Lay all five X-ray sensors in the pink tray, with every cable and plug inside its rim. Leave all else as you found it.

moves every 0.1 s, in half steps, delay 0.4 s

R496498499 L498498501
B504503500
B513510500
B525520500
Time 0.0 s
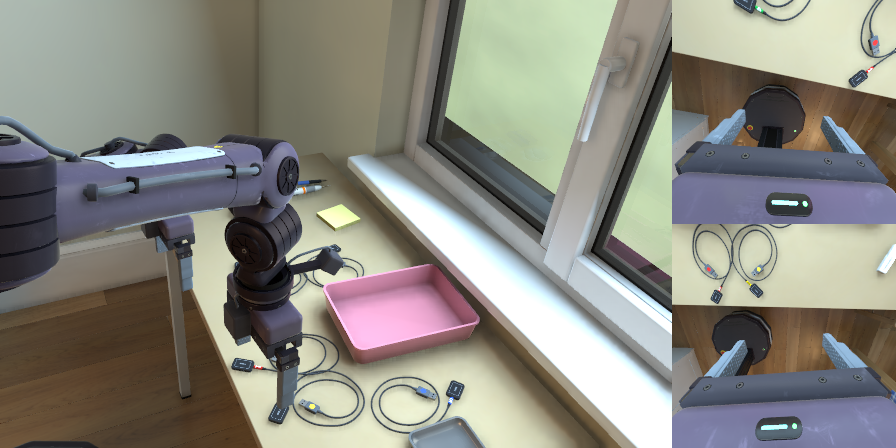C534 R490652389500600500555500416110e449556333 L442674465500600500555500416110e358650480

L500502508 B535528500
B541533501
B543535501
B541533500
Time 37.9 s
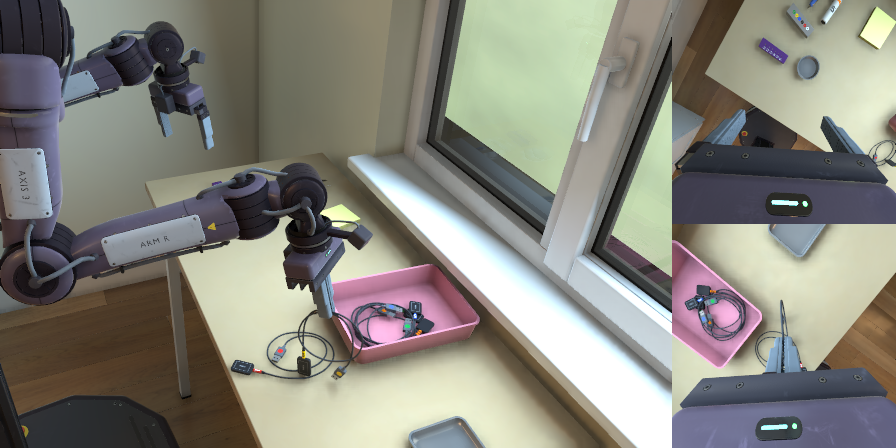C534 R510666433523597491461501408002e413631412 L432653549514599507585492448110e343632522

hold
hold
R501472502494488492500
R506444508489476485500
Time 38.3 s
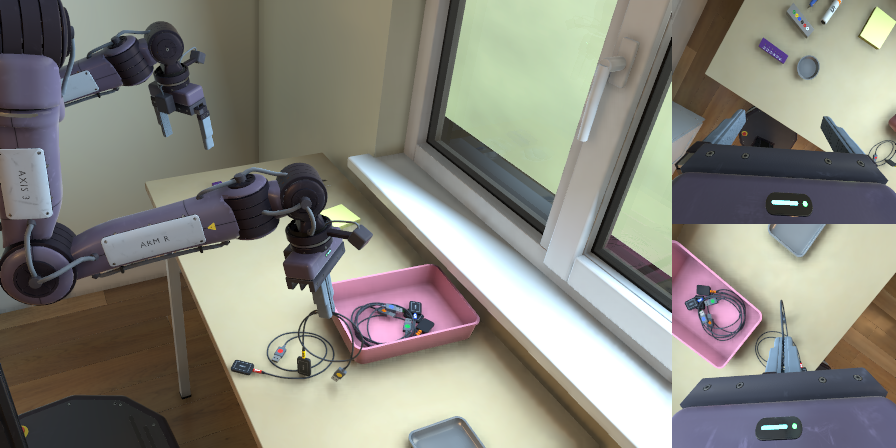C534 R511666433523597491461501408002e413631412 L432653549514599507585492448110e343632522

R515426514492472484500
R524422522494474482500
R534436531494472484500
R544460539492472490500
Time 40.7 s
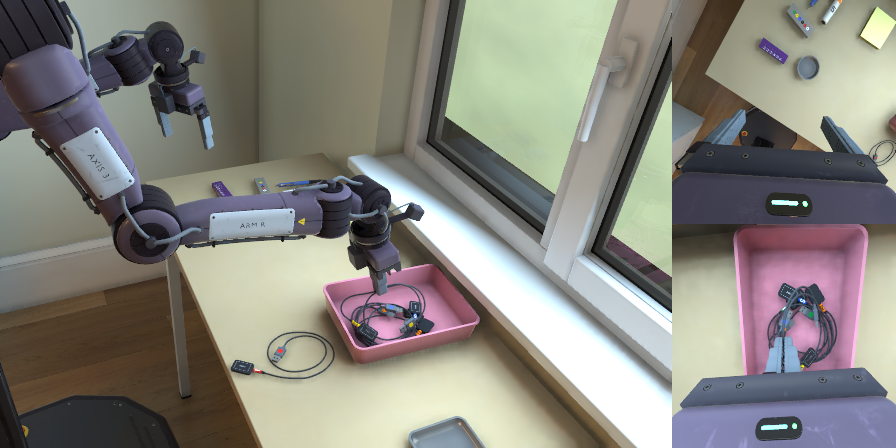C534 R535693478522597509544499410002e443626432 L432654549514599507585492448110e343632522

hold
hold
hold
hold
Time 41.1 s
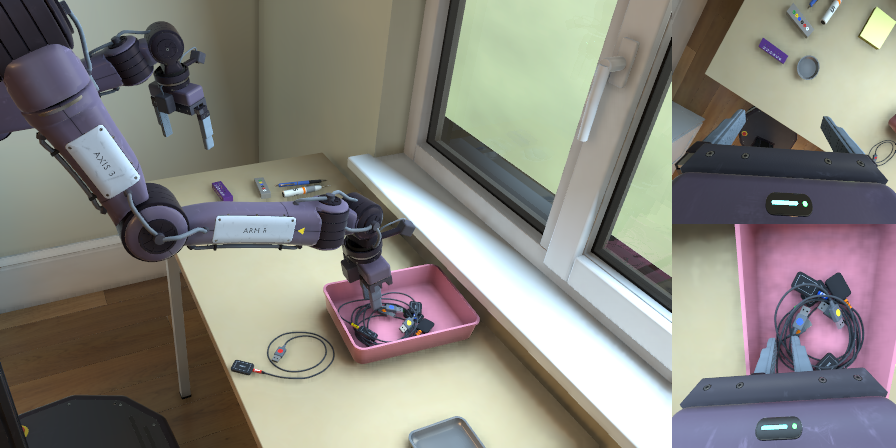C534 R534699479522597509544499410032e444626432 L432653549514599507585492448110e343632522

R500466500499498504500
R497436497498498508500
R483426477497500505500
R466436451495500505500
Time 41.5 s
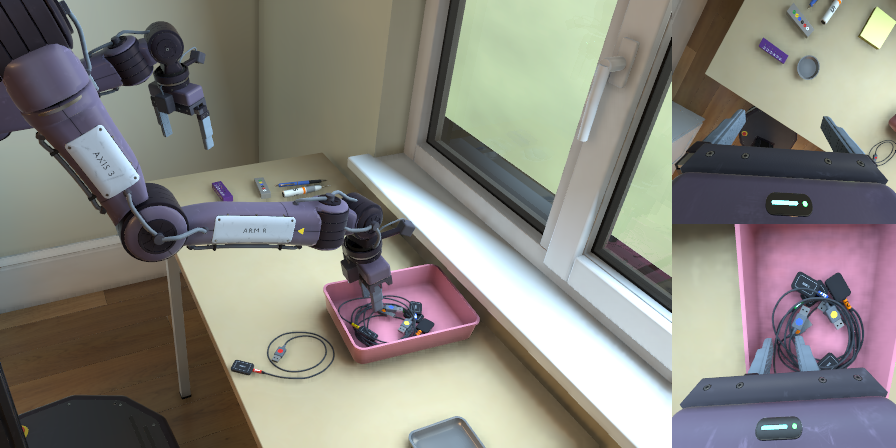C534 R534699479522597509544499410032e444626432 L432654549514599507585492448110e343632522

R454464427494500509500
R447490413495500511500
R442504408495502513500
R442506406493502513500
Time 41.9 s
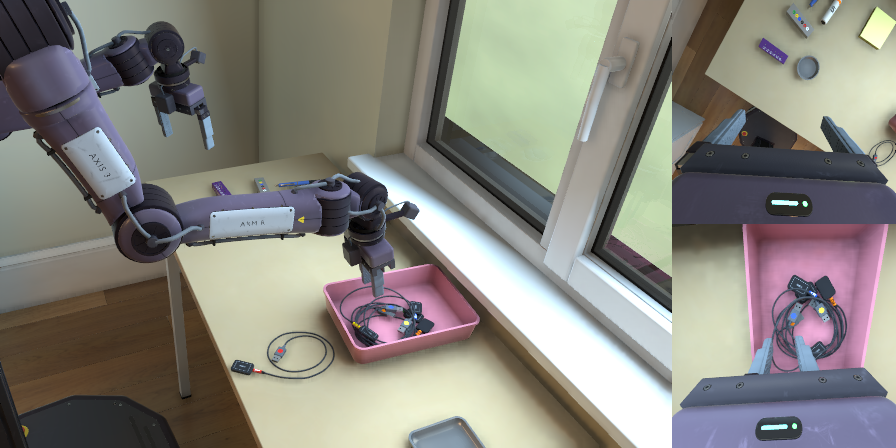C534 R530684472517598507545498411032e440628431 L432654549514599507585492448110e343632522

R444510408494500515500
R447514413496500516500
R453518429497502512500
R465518447496502507500
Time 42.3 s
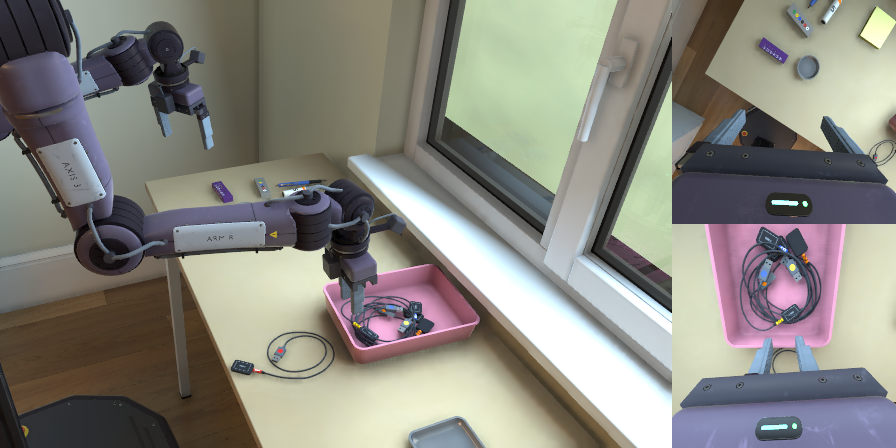C534 R518684452508600503544499410032e428631428 L432653549513599507585492448110e343632522

R482512471
R494504490
hold
hold
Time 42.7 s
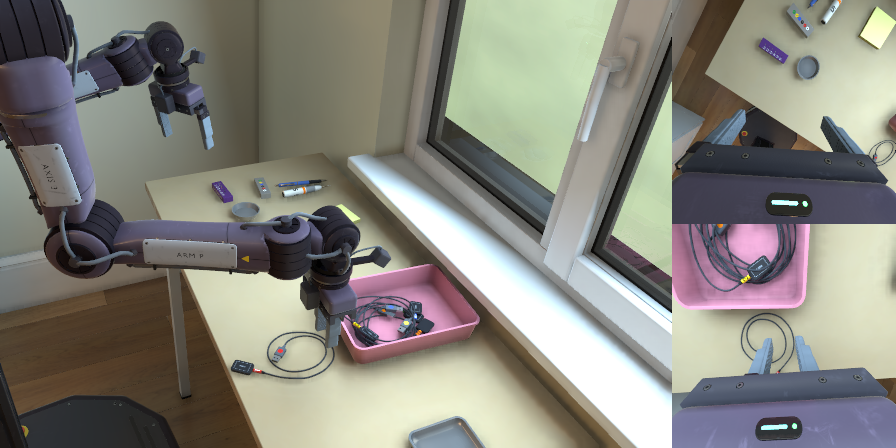C534 R509688439500600501543501410032e421632427 L432653549514599507585492448110e343632522

R498514501500486500500
R497528503500472500500
R497534503500466500500
R497534503500466500500
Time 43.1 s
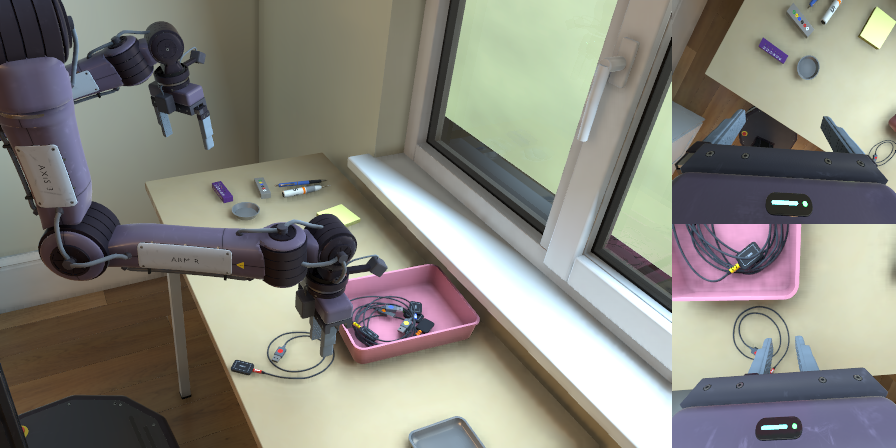C534 R509689438500600500545500410032e420632427 L432654549514599507585492448110e343632523

R498534501500468500500
R498534501500472498500
R498534500499484498500
R498530501
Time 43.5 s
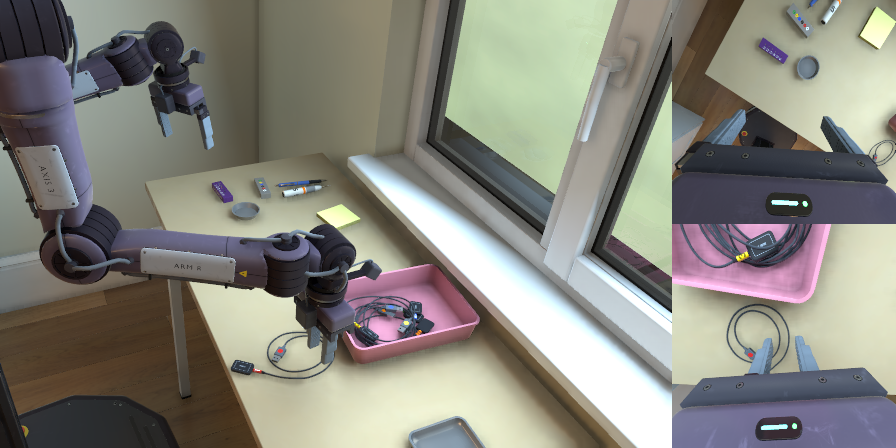C534 R509696439500600500563500423032e422632424 L432653549514599507585492448110e343632522

R498516500500500500500
hold
hold
R498498500500500500468
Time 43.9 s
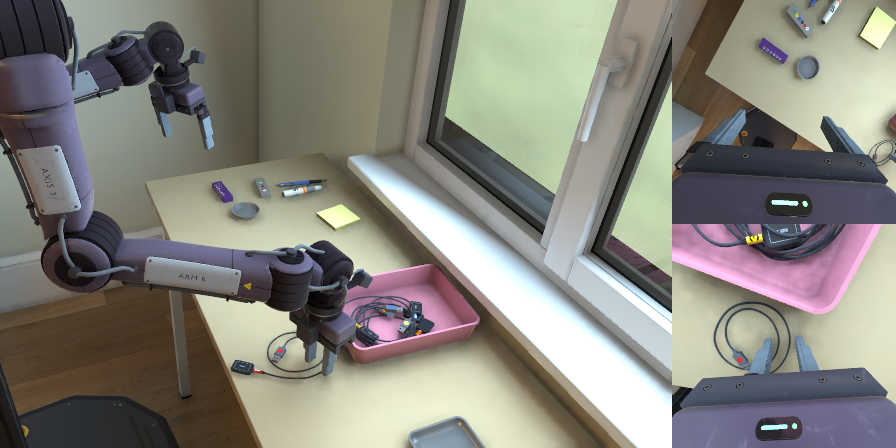C534 R509704439500600499573500432032e424631420 L432653549514599507585492448110e343632522

hold
hold
hold
hold
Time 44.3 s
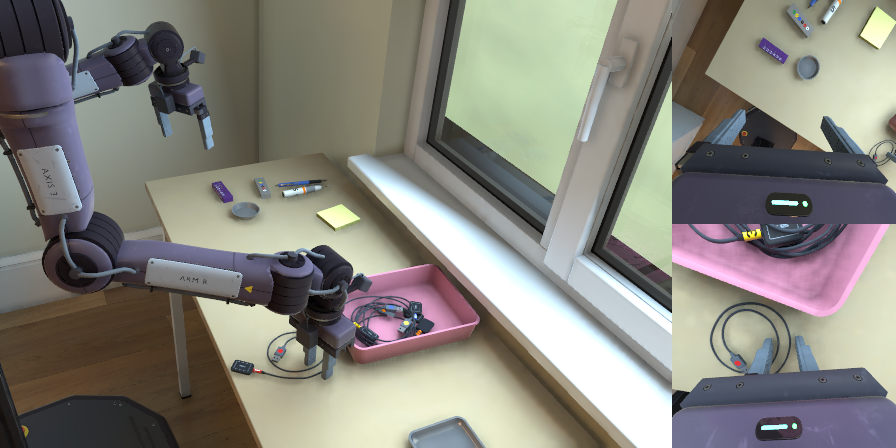C534 R509704439500600500573500432032e424631420 L432654549513599507585492448110e343632522

hold
hold
hold
hold
hold
